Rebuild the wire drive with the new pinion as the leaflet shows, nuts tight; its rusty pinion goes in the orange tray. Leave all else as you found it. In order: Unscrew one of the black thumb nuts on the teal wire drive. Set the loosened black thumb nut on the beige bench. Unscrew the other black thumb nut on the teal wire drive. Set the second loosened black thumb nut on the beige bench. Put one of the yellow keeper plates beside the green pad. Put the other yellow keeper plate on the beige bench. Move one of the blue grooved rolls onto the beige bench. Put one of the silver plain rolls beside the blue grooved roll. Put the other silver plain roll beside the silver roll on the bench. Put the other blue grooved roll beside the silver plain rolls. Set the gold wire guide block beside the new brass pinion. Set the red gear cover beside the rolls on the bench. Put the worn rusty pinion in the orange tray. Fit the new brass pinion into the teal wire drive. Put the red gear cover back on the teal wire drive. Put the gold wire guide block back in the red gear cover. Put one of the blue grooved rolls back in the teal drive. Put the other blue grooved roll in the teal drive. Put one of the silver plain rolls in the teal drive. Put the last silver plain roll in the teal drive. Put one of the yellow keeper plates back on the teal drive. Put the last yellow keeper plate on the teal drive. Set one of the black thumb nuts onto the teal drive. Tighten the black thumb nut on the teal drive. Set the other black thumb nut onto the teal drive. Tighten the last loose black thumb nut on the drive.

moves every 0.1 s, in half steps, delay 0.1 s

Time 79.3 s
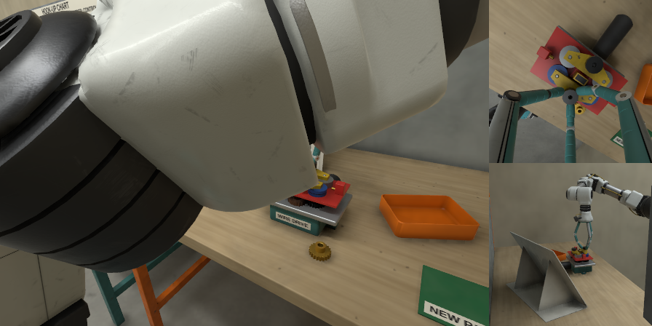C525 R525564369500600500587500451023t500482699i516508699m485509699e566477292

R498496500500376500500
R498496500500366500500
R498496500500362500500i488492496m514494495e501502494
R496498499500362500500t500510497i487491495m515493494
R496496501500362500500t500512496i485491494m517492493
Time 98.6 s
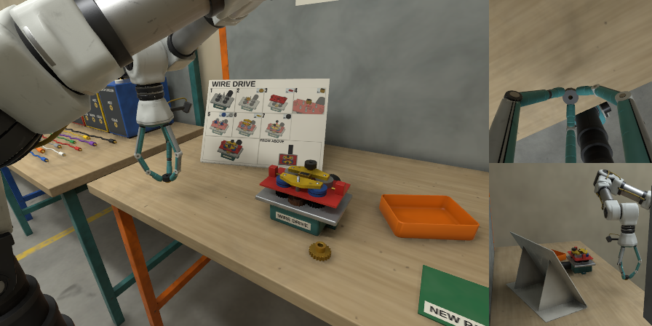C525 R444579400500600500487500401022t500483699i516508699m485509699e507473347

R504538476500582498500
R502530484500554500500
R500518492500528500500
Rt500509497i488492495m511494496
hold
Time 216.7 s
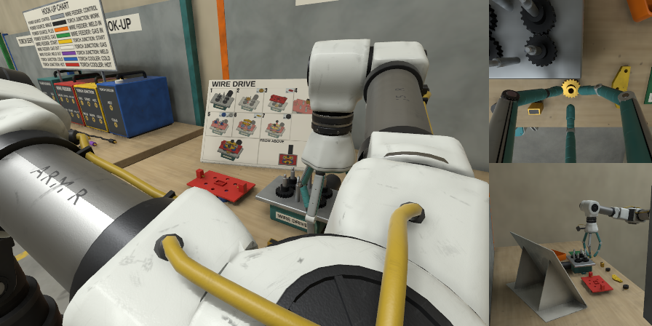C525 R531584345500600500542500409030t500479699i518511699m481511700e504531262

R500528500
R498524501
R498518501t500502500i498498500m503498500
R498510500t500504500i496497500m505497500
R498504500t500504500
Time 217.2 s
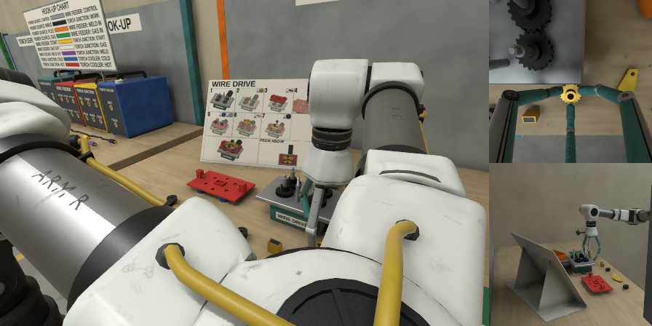C525 R532590345500600500542500409027t500480699i517510699m483510700e504532262

Rt500504500i496498500m505497500
Rt500504500i496498500m505497500
Rt500504500i496498500m501499500
Rt500501500i499499500m502498499
Rt500504498i494496497m508495496
Rt500507497i490494496m513493495
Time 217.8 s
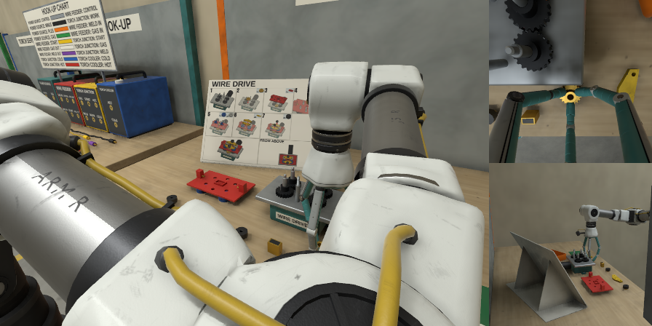C525 R532590345500600500542500409018t500485700i513508700m487508700e503533262

R496486499m511494496
R496472499
R496454501m509494497
R498440501i490496497
R497418503500504500500t500507498i489496496m510493496
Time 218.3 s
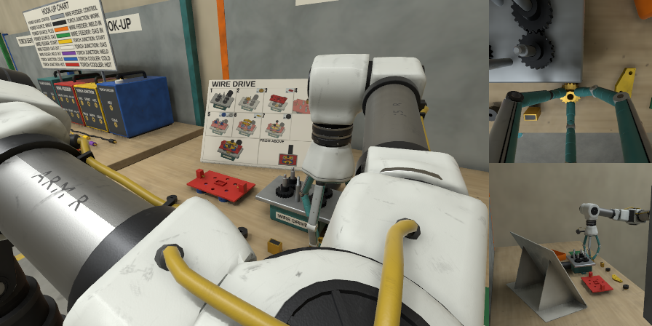C525 R532587345500600500542500409015t500486699i513506699m489507699e504532262

R495400505500510500500t500508498i488495496m512492496
R494384509500516500500t500509497i487493495m513492495
R492376515500524500500t500510497i486493495m514492495
R490376524500534500500
R486384536500546500500m514491494
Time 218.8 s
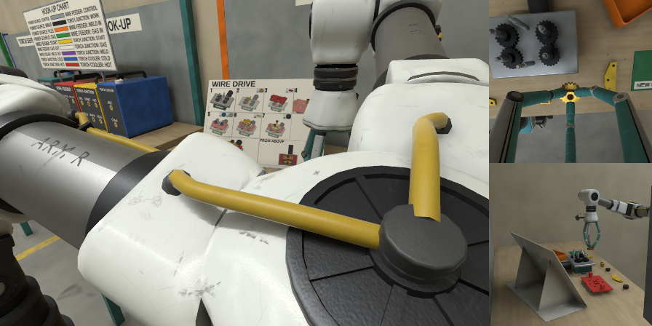C525 R531565347500600500533500406015t500486699i512507699m488507700e508520266

R483406547498560500500
R480434559500572500500
R478476569500584500500
R475512572502590500500e508438543
R479540565502582500500e509462539
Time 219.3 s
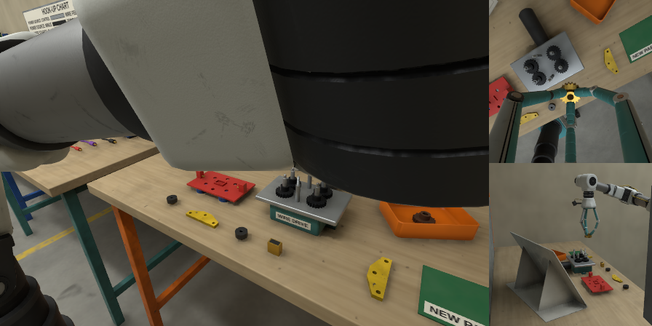C525 R528546358501600499485500401015t500486699i512507699m488507700e511495274

R481552553502568500500e509482531
R488548532502542500500
R492538517502520500500
R495520505
hold
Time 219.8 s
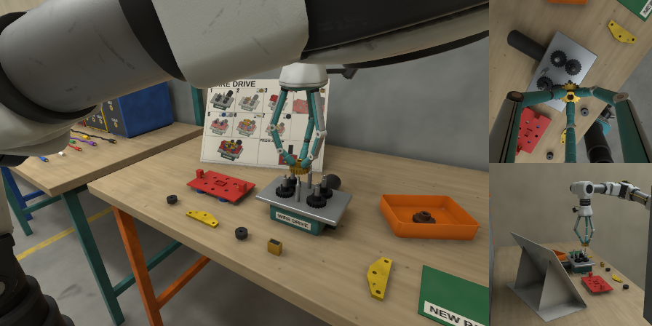C525 R525557369500600499443499418015t500486699i512507699m488507700e512488281

R496498499
hold
hold
R496502499
R496508499
R496516499
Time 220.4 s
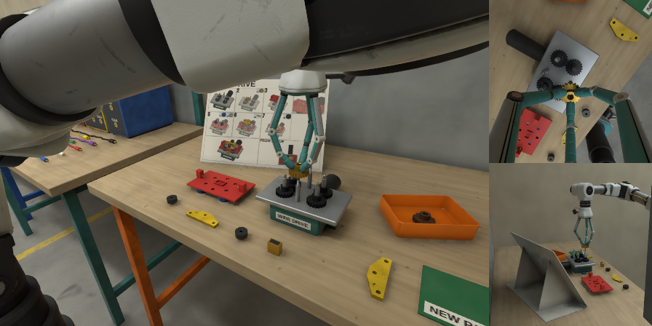C525 R525558369500600500443500418015t500486699i512507699m488507700e512489281

R496520499
R496522499
R498520500
R498516500
R498512500
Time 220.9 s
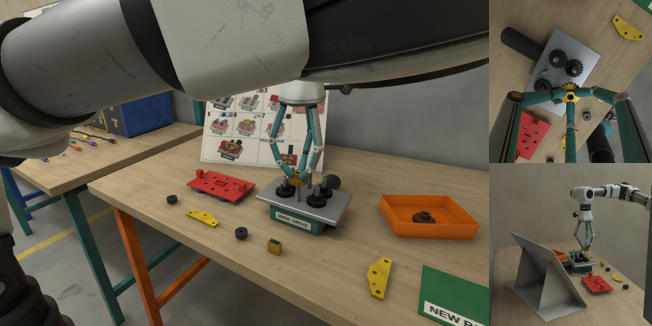C525 R524563369500600500443500418015t500486699i512507699m488507700e513491281

R496510499
R496510499
R496508499
hold
hold
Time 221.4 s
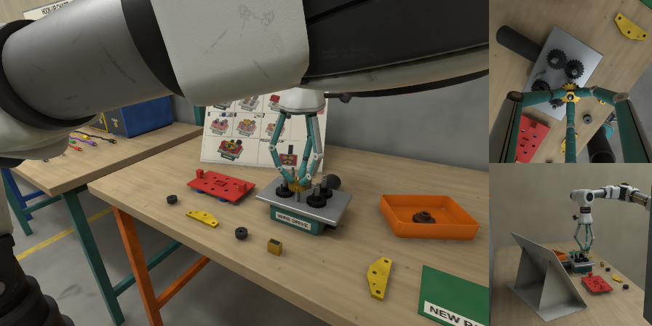C525 R525567369500600500443500418015t500486699i512507699m488507700e513491281

hold
R498506500
R498518500
R496528499
R496532499
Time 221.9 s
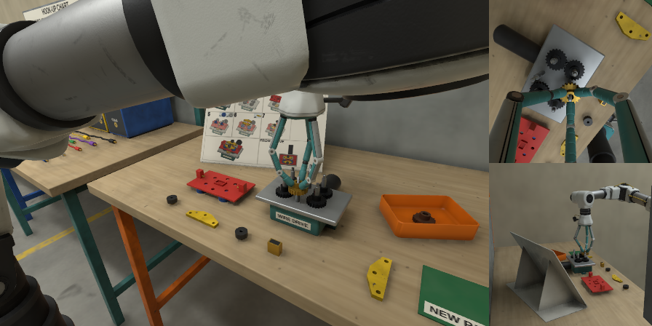C525 R525569369500600500443500418015t500486699i512507699m488507700e513492281

R496530499
R498524500
R498514500i487492494m514493494
hold
hold
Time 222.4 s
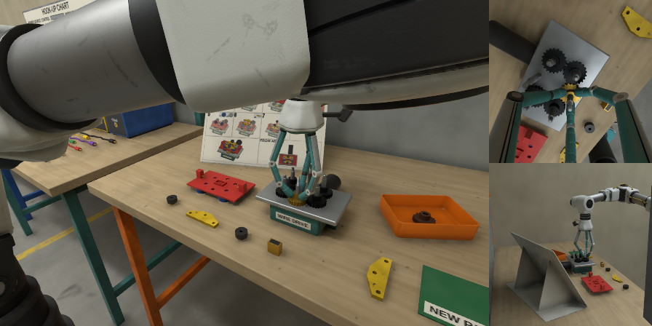C525 R525575369500600500443500418015t500486699i512506699m489507699e513493281

R496498499
hold
Rt500507498i489495496m510494496
Rt500502499i496498499m503498499
R498496500t500499500i501500500m499500500
Rt500499500i501501500m499501500
R498494500t500499500i501501500m498501500
R496484499t500498500i502501500m498501500
R496472499t500495500i504502500m495503500
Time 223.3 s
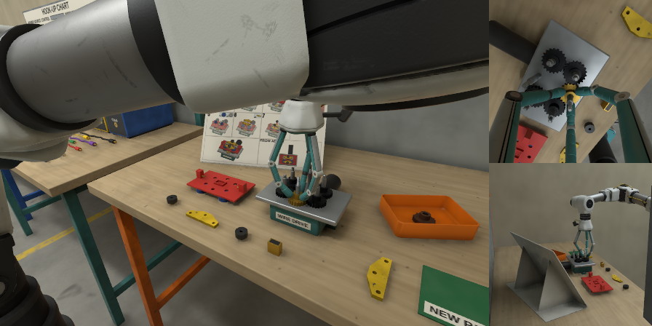C525 R525575369500600500443500418020t500484699i514507699m486508699e514493281

R496458499i504503500m496502500
R496446499t500498500i502502500
R498436501t500494500i506504500m494503500
R495436503t500489500i510506500m490506500e499490504
R483446510t500484500i514508500m486508500
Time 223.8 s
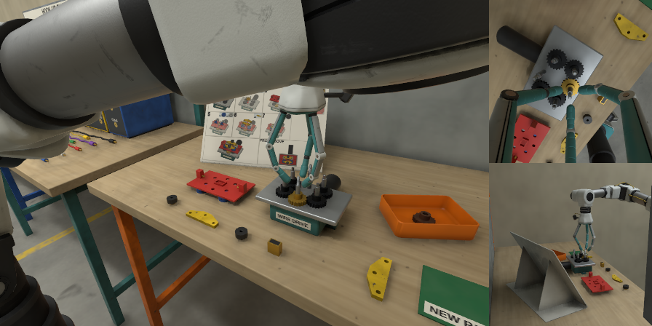C525 R525565369500600500443500418036t500476699i521512699m479512699e513491280

R468462521t500484500i515509500m485508500
R448480537t500484500i515509500m485508500
R429494551t500484500i515509500m485508500
R413508564t500483500i515509500m485509500
R403518572t500483500i515509500m485509500
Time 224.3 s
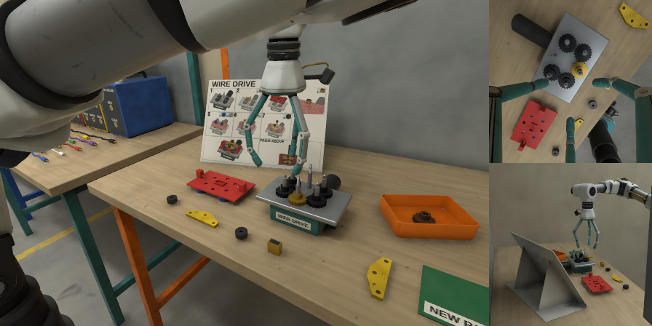C525 R515559376500600500443500418091t500448699i545526699m455526700e513484286

R398528575t500483500i514508500m485509500e503456585
R398534575t500484500i514508500m485508500e503466591
R401540571t500488500i511506500m489506500e500472597
R404546570502500500500e497476602
R406554566e494484605
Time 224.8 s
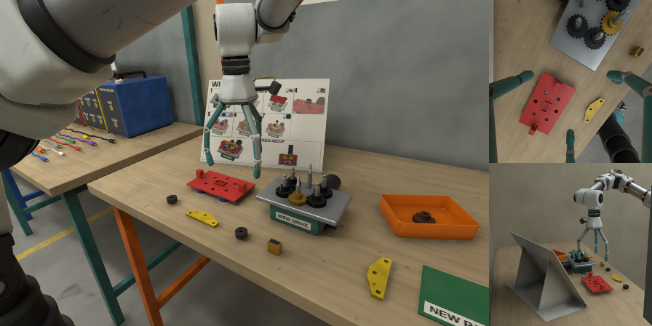C525 R493567393501600499443500418142t500423699i567538700m433538700e512472308

R413558564e492492605
R428558553e493502591
R443556540
R464548522
R481538512
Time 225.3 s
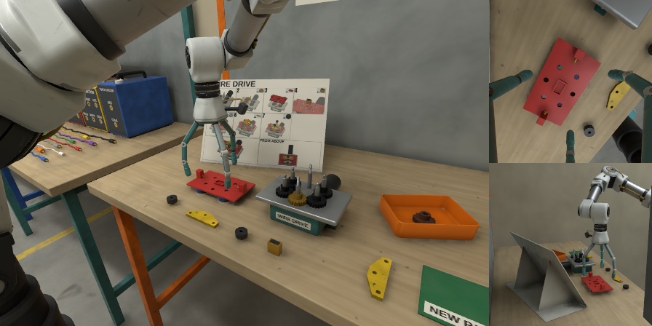C525 R476580405501600499443500418144t500422699i568539700m432539700e510468332

R493522504
hold
hold
hold
R499506498
R499518498
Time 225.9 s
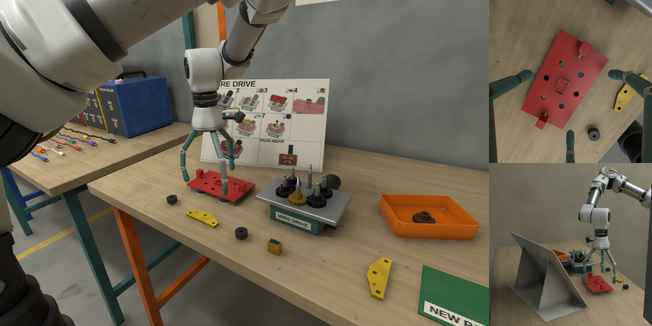C525 R474584406500600500443500418144t500422699i568539700m432539700e509470336

R498526500
R498528500
R498524500
R498518500
R496510499
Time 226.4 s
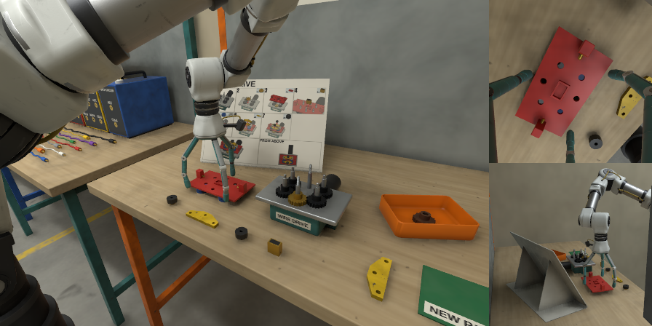C525 R475590406500600500443500418144t500422699i568539700m432539700e510472338

R496504499
hold
Rt500503500i498499500m501499500
Rt500506500i496498500m503498500
Ri496498500
Rt500500501i496498500m504498500
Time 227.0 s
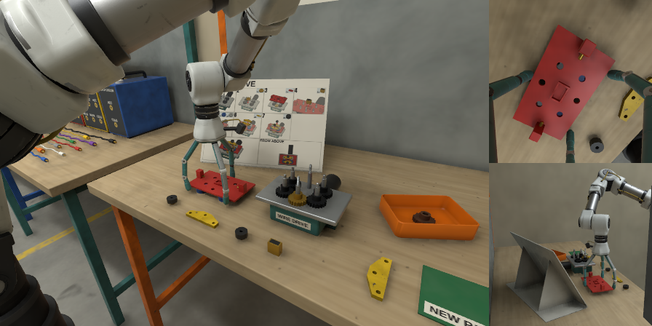C525 R475592406500600500443500418140t500424699i566538700m433538700e510472339

Rt500498500i496498500m504498500
Rt500499500i496497500
Ri496497500m504498500
Ri496497500m504498500
Ri501500500m504498500
Ri501500500m504497500
Rm504497500
Rm504497500
Rm504497500
Rt500504501i496497501
Rt500509501i490494501m508494501
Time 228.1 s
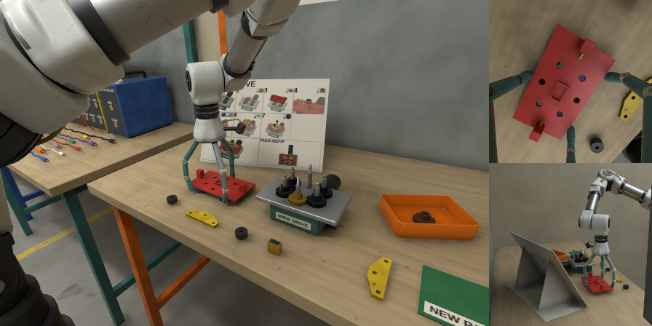C525 R475592406500600500443500418130t500424699i561535699m443534699e510472339

Rt500513501i485491501m513491501
Rt500514501m514490500
Rt500514501i492492500m511490500
Rt500513501i495491500m507489500
Ri496490500
Rm506488500
hold
Ri496490500m505488500
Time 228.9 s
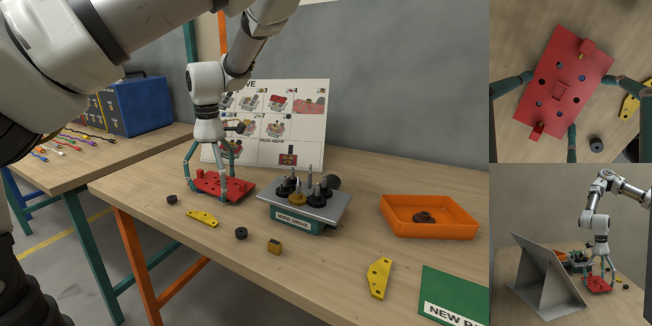C525 R475592406500600500443500418120t500425699i553533700m448533700e510472339

R498490500
R498482500
R498468500i498490500m504488500
R500456498e504494472
R510438492
R523424481
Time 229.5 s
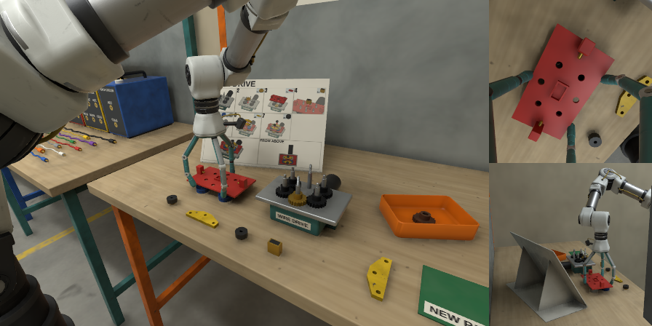C525 R475587406500600500443500418120t500424699i554532700m448531700e510471337

R542412469
R558410456
R572414445e511510392
R582422439i499490500m503489500e511522390
R589434435e509530393
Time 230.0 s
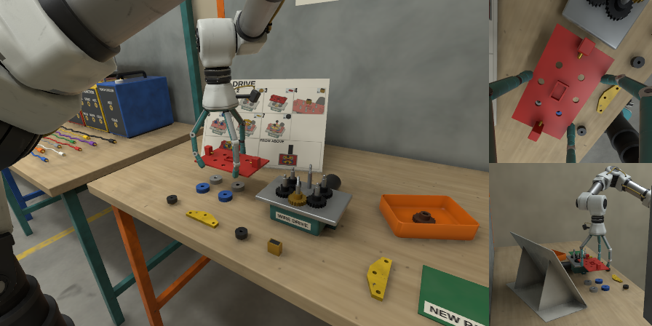C525 R486569399500600500443500418120t500424699i554532700m448531700e511468318

R594444434e505534400
R596454432t500514502i490494500m510493500e503540408
R598462431e502546414
R597476428e502554422
R594488432i493491500m508490500e501556433
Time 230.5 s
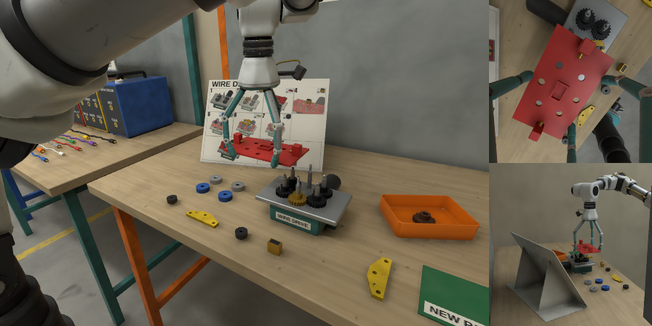C525 R508557384500600501443500418119t500425699i552533700m449533700e513477295

R579508442
R562524455
R537532474i494491500m507489500
R515530487
R503518497
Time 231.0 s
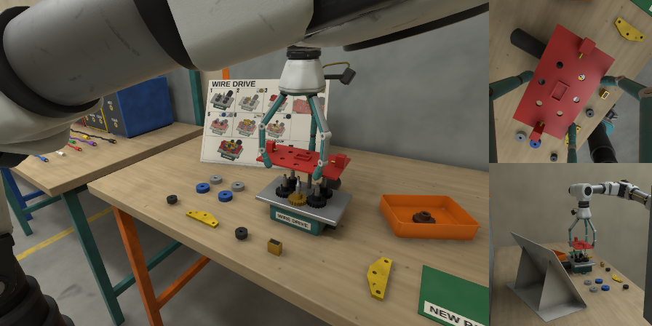C525 R525560372499600500443500418118t500425699i551532700m450533700e513487283

hold
hold
R496498499
Ri495491500m506488500
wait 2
R498502501500502500500
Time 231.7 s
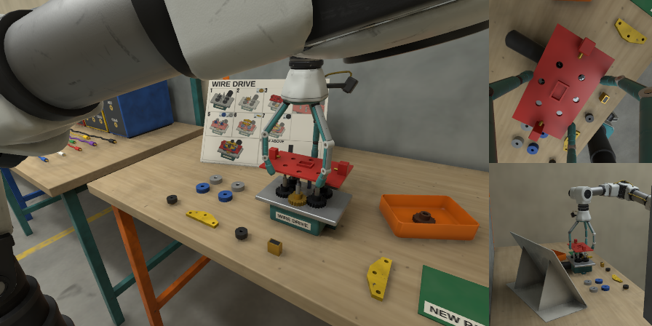C525 R526563371500600500443500418118t500424699i551532700m449532700e513488283

R495510503i496490500
R496516501
R496518501
R498518500
R498516500
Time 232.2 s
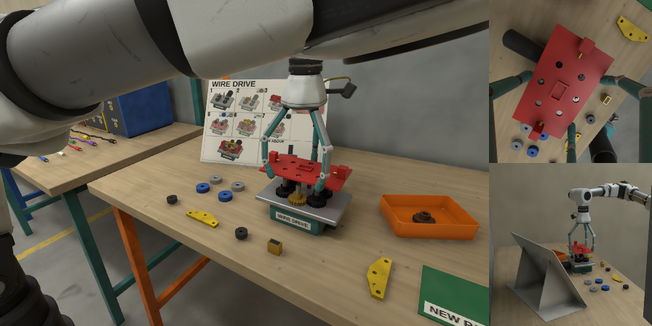C525 R526565372500600500442500419118t500424699i552532700m449532700e513488284

hold
R496502499
Ri497491500m505489500
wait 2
R496500499
R496506499
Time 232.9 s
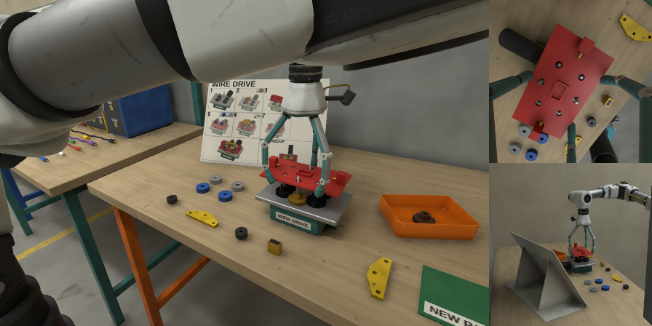C525 R526568371500600500442500419119t500424699i552531700m449532700e514489284

R496514499
R496518499
R496522499m504488500
R496522499
R498516500
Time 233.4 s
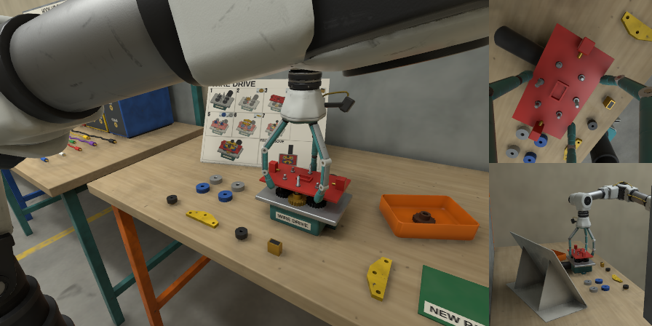C525 R526572371500600500442500419119t500424699i552531700m449532700e514490284

hold
Ri498490500
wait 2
Rt500507501i499495500m502494500
R498496500t500501500i500501500m500500501
Rt500499500i501501500m499500500
Rt500499500i502501500m499500500
R496496499t500498500i503500500m498500499
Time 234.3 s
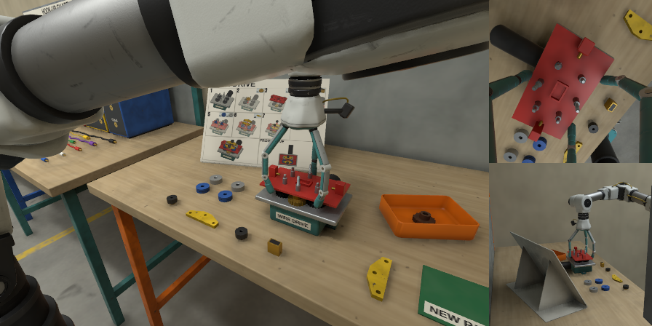C525 R526574371500600500442500419123t500421699i553533700m448533700e514490284

R496494499t500498500i503501500m497501500
R496484499t500493501i512506500m487506500
R496474499t500495501i513506500m485507500
R496458499t500499500m490504499
R496448499500504500500t500503500i498498499m502497499
R490446489500524500500t500508500i491495500m509494500e495504485
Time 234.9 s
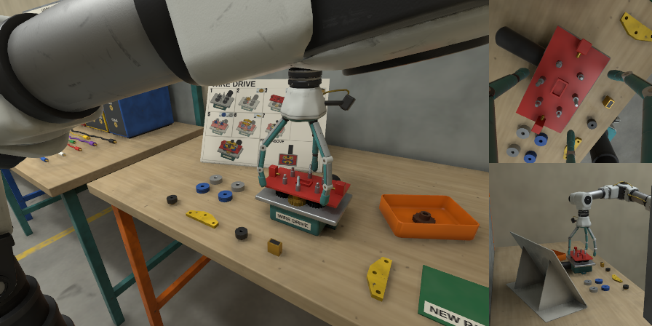C525 R526569371500600500442500419146t500416699i567539700m433539700e514490283

R483452477500550500500t500512500i491495499m511494500e494516474
R473472459500582500500t500512500i490494500m511494500e492540457
R464492444500604500500t500512500i490494500m511494500e490568446
R456516434500616500500t500512500i489494500m511494500
R455530430498620500500t500512500i490494500m511494500
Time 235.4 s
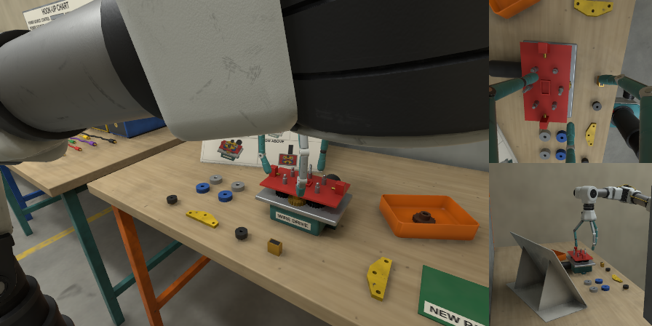C525 R521563363500600501408501460108t500434700i551529700m450529699e512495276

R455546430498622500500t500512500i490494500m510494500
R456560432498618501500t500512500i490494500m510494500e468652453
R464568444500600502500t500512500i490494500m510494500e462634462
R471568456498576501500t500512500i490494500m510494500e462590462
R482556473498544500500t500512500i490494500m510494500
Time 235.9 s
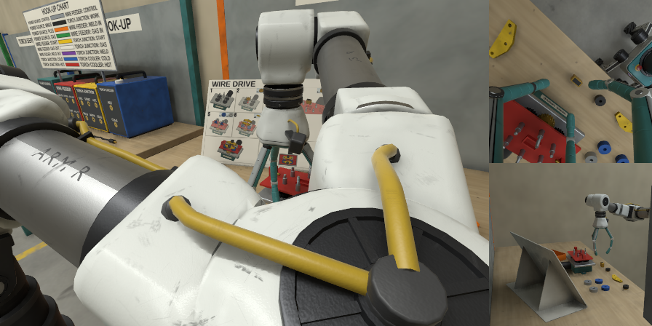C525 R513575349500600501411500546070t500455700i534520699m467519699e506526264

R491542488498520500500t500512500i490494500m510494500
R495522497t500512500i490494500m510494500
Rt500512500i490494500m504498500
Rt500512500i496498500m504498500
Rt500505500i497498500m503498500
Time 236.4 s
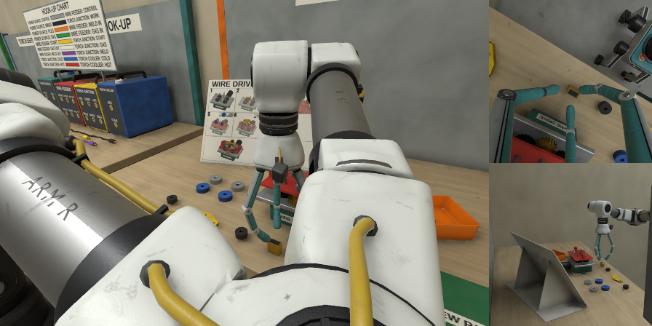C525 R511583346500600500418500558034t500475700i518511700m480512699e502533261

R498498500i497498499
R498500500t500501500i499499500
R498508501t500505499i497498499m503498499
R497516503t500509497i492496497m509495497
R497524503t500499500i501501500m500500501
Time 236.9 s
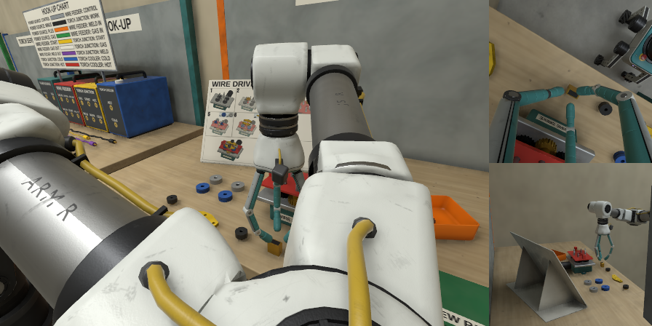C525 R511584346500600500418500557023t500482699i515508699m485509699e502533261

R498528501t500497501m497502501
R496526499t500496502i505503502
R498520500t500502500i499499501m502499500
R498510501t500505500i497498500m504498500
R498504501t500505500i496498500
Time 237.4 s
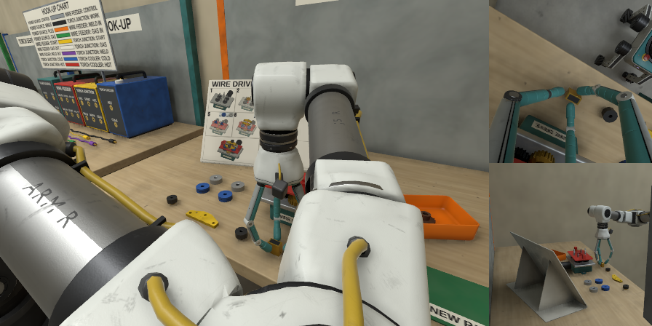C525 R511590346500600500418500557022t500482699i516509699m485508699e501535260

Rt500504500i496498500m504498500
Rt500505500i496498500m504498500
Rt500505500i500501500m500500501
Rt500501499i497498499m502499499
Rt500504498i491495497m509495497
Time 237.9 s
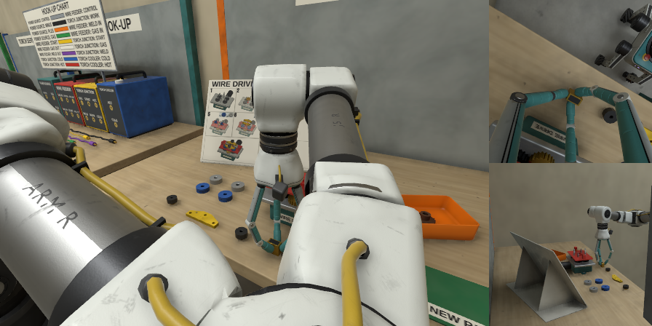C525 R511590346500600500418500557014t500490700i513508700m488507700e501535260

Rt500507497i486491494m514492494
R498486500t500510496i486492494m514492494
R498472501i486494495m513494495
R498454501t500508497m513494495
R499440506m514494495
R506420512i486494495
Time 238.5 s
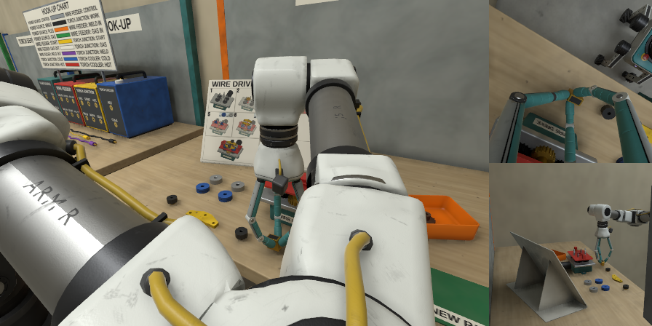C525 R511587347500600500418500557009t500492697i511505699m489505699e502534261

R513404524
R524396538
R533396551
R544404566
R550416575e521358560
